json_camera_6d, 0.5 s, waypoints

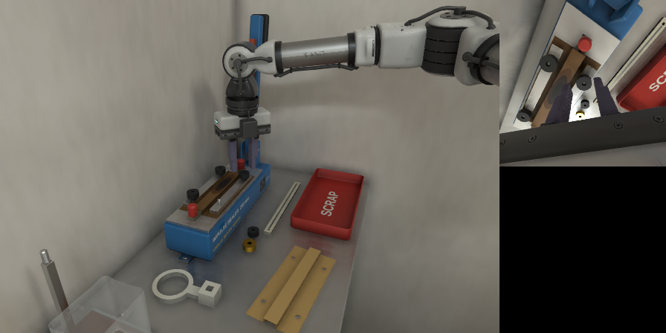R -15 -5 739, 0 90 43, 93 -16 33, 34. Base. Camera 428, 0 -90 -43
{"arm": {"position": [-0.015, -0.005, 0.739], "rotation": [-0.370, -0.403, 0.837, 0.929, -0.159, 0.334], "gripper": 0.034}, "base": [0.000, 0.000, 0.000]}

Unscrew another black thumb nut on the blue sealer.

{"arm": {"position": [-0.013, 0.013, 0.746], "rotation": [-0.371, -0.402, 0.837, 0.929, -0.160, 0.335], "gripper": 0.014}, "base": [0.000, 0.000, 0.000]}
